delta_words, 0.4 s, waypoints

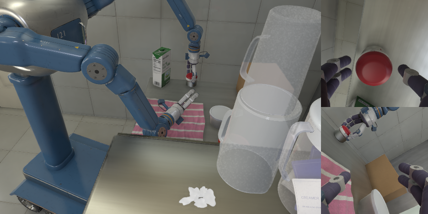R 126 609 837, 61 -4 79, 35 -88 -31, 82, tips 0 -50 145, 12 49 147, -12 49 146. L 175 662 1132, 2 100 0, 6 0 -100, 80, tips 0 49 145, 12 -48 147, -12 -48 147. Camera 717, 0 61 79, 100 -1 0

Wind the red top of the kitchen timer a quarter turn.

R right 1 up 1 near 1 close 1t500500500i500502500m500501500 L right 1 up 50 close 1t500500500i500500500m500500500
